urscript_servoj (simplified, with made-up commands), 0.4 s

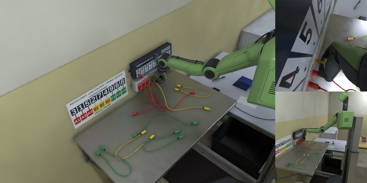R joints 44 7 46 -73 119, 700 -238 72, 56 42 -72, -25 -73 -63, 1, tips 16 36 105, 18 58 107, 6 45 62, -10 43 56. Torso joints 879. Base. Camera 133 830 1030, 41 -64 -65, -87 -48 -8
servoj([0.7666, 0.1184, 0.8082, -1.2757, 2.0835])
rq_move(253)
set_thumb([0.016, 0.036, 0.105])
set_index([0.018, 0.058, 0.107])
set_middle([0.006, 0.045, 0.062])
set_ring([-0.010, 0.043, 0.056])
set_torso([0.879])
set_base([0.000, 0.000, 0.0000])

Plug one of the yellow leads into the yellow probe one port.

servoj([0.7661, 0.1183, 0.8085, -1.2705, 2.0821])
rq_move(255)
set_thumb([0.022, 0.058, 0.091])
set_index([0.023, 0.037, 0.093])
set_middle([0.006, 0.045, 0.061])
set_base([0.000, 0.000, 0.0001])
